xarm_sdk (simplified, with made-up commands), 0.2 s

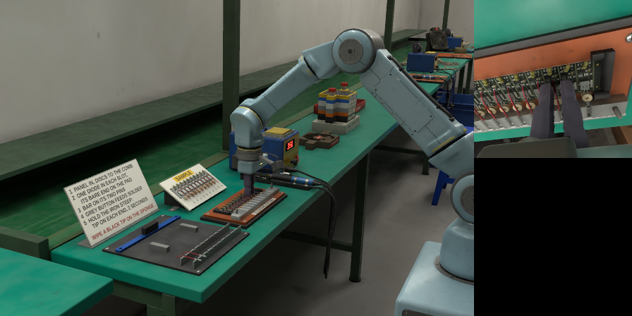R 631 -50 28, 0 0 -100, 2 -100 0, 8. Base. Camera -7 1282 546, 43 -86 -28, -89 -45 1
arm.set_servo_cartesian([630.8, -49.8, 27.9, 180.0, -0.2, 1.0])
arm.set_gripper_position(96)
base.move(0.0, 0.0, 0.0)

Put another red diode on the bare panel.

arm.set_servo_cartesian([630.6, -49.9, 28.2, 180.0, -0.2, 0.9])
arm.set_gripper_position(106)
base.move(0.0, -0.2, 0.0)
